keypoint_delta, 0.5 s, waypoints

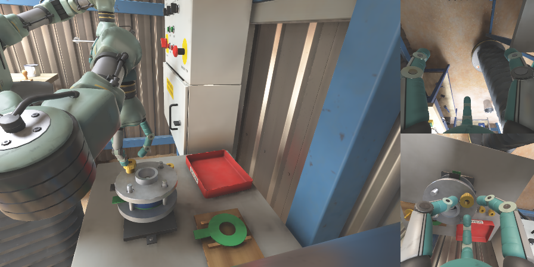R -163 283 450, 0 100 0, 4 0 100, 42, tips 0 -29 146, 25 15 146, -25 14 146. L -372 133 953, 0 100 0, 71 0 -71, 142, tips 0 82 147, 71 -41 147, -71 -41 147. Base. Camera 462, 2 43 90, 100 -5 0

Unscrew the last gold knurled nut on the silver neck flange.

R500521500498499495501499504t500501500i499500500m500500500 L500500500 B500500500
